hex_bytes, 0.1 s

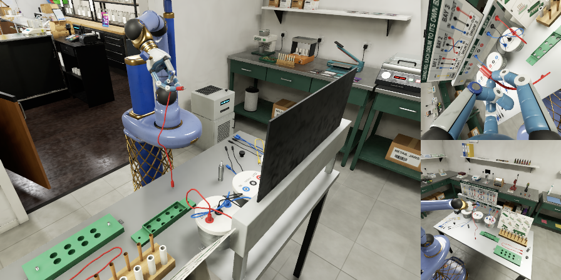R -114 311 877, 59 66 -47, -52 76 40, 17, tips 0 28 102, 10 5 144, -8 5 144. Base. Camera 794, 1 51 86, 100 -2 0

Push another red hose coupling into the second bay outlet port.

800800800800800800FD4800800800800800800800800800800800800
